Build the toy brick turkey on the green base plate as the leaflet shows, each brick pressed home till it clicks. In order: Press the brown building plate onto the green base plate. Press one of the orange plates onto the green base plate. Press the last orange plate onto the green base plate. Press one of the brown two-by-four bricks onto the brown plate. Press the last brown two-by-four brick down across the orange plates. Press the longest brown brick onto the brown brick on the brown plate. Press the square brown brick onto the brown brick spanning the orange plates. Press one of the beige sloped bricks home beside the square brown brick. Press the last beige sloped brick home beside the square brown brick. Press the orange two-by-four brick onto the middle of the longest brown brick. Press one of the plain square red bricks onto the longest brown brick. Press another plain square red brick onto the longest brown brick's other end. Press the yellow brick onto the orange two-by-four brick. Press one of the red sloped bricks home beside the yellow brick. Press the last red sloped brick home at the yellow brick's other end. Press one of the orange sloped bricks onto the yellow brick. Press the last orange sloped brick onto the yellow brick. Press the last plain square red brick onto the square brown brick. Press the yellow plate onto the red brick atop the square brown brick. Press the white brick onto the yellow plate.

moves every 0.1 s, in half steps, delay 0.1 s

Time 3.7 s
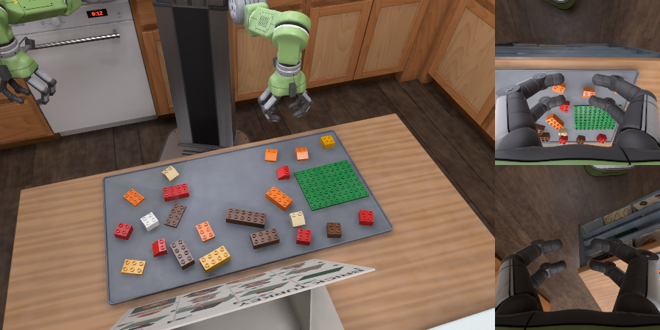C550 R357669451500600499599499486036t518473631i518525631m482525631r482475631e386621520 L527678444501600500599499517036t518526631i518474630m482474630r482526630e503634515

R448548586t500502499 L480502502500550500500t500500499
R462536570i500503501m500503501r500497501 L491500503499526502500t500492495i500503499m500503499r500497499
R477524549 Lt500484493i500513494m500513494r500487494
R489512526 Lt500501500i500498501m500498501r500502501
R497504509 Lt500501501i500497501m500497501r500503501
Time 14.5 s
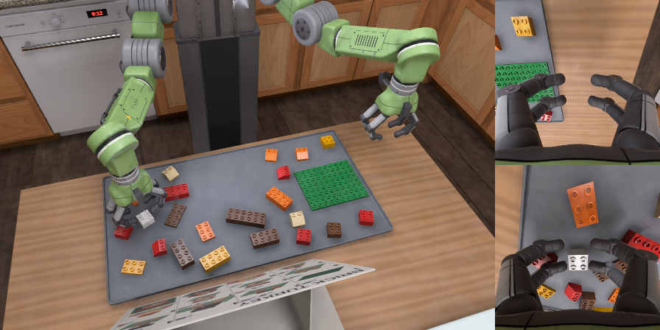C550 R436698378500600500578500563034t518475630i518525631m482525630r482475630e438639455 L592676424500600500598500520033t518525630i518475630m482475630r482524630e548632485

hold
R500494503 L487500497500502500500t500497500i500501500m500501500r500499500
R500482503 L463502489500504500500t500495500i500505499m500505499r500495499
R491474506500498500500 L432508481500506500500t500497500i500502500m500502500r500498500
R474474511500494500500 L403512471500510500500t500498499i500503499m500503499r500497499
R450478519500488500500 L386514465500512500500t500495498i500507497m500507497r500493497
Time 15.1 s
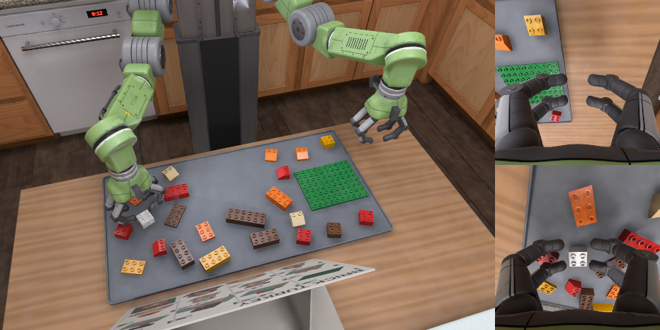C550 R436694378500600500577500563034t518475630i518525631m482525631r482475631e438638455 L583677421500600500599500517027t518521630i518478630m482478630r482522630e546633485

R425480528500482500500 L376514461500514500500t500501500i500501500m500501500r500499500
R410482535500478500500 L375514460499514502500t500499500i500504499m500504499r500495499
R409486536500478500500 L375516460499512502500t500503501i500496502m500496502r500504502
R424488530500482500500 L378516459499512502500t500502501i500497502m500497502r500503502
R446492521502486501500 L378516459499514502500
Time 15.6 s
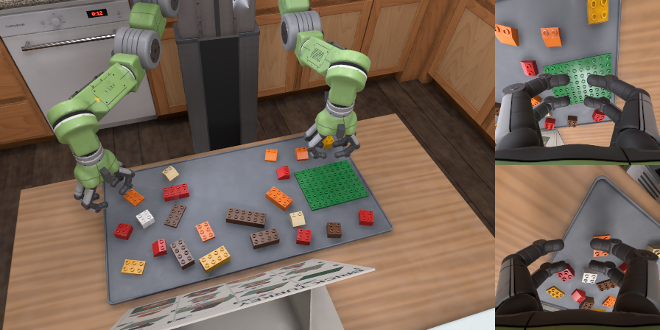C550 R416690386501600500566500575034t518475630i518525631m482525631r482475631e434635460 L551681410501600501600499505023t518520630i518481629m482481629r482519629e539637484

R469494514500492503500 L378516459499514502500e476504466
R487498507 L378516459499514502500
L376514461498512503500
L376514461498512503500
L375514460498514503500
